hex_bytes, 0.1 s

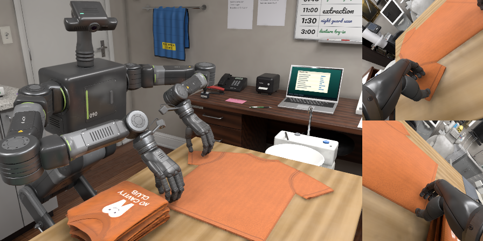R -45 521 826, 0 100 0, 82 0 -57, 36, tips 15 22 124, 21 73 126, 4 72 126, -12 73 122, -28 75 109. L 52 520 1105, 1 100 0, -82 0 57, 40, tips 15 -19 125, 21 -75 125, 4 -75 126, -12 -75 122, -27 -77 109. Base. Camera 543, -1 34 94, 100 2 0

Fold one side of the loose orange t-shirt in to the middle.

7FC802814800800800A028008008008008008008008008008008008008008008007FD80281480080080093E800800800800800800800800800800800800800800800800800800
